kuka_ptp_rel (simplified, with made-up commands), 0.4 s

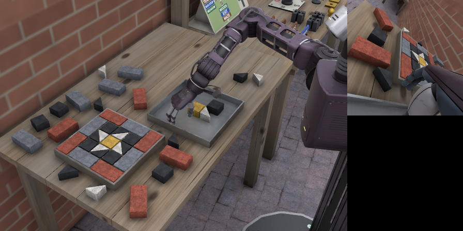R joints 99 47 -111 114 61 -46 41, 510 -100 79, 6 -8 -100, 79 61 0, 57, tips 13 5 104, 19 74 106, 6 74 106, -8 34 55, -18 33 50. Torso joints 613. Base. Camera 372 951 1002, 12 -75 -65, -99 -16 0

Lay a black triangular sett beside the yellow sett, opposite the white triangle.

PTP_REL {A1 -3.70, A2 -9.72, A3 1.89, A4 -5.37, A5 -5.55, A6 -5.19, A7 18.60}
GRIP(56.8)
